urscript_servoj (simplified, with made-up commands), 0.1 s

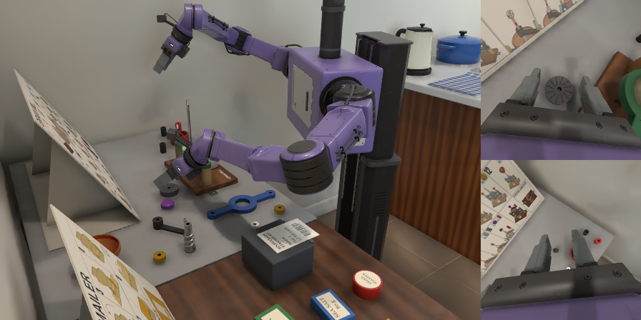R joints 106 56 102 111 -66 -126 -65, 549 -264 296, 57 -23 -79, -38 -93 0, 37. L joints 82 55 83 119 -125 -46 -119, 550 83 54, 62 -46 -64, -60 -80 0, 66. Torso joints 646. Base. Camera 489 1142 613, -13 -89 -44, -99 16 -2
right: servoj([1.8446, 0.9728, 1.7865, 1.9406, -1.1529, -2.1915, -1.1302])
right: rq_move(155)
left: servoj([1.4279, 0.9535, 1.4421, 2.0763, -2.1870, -0.7988, -2.0807])
left: rq_move(75)
set_torso([0.646])
set_base([0.000, 0.000, 0.0000])

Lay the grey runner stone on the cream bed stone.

left: servoj([1.3811, 0.9373, 1.4280, 2.0554, -2.2712, -0.7721, -2.0486])
